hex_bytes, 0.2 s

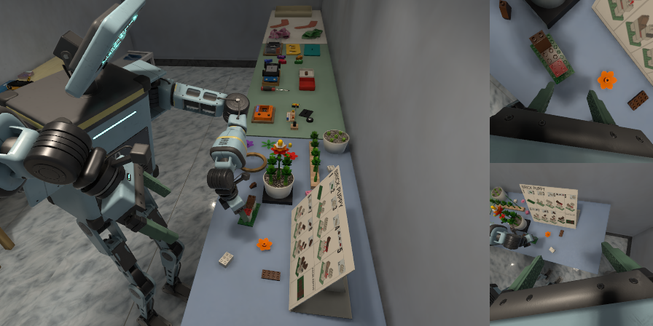R -163 429 389, 55 82 17, 29 0 -96, 110. L -45 871 780, 28 95 14, 45 -1 -89, 63. Base. Camera 1753, -2 63 78, 100 3 0

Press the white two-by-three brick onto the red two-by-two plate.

8008008008008008000007448BE7CF76982A9916DB800800800
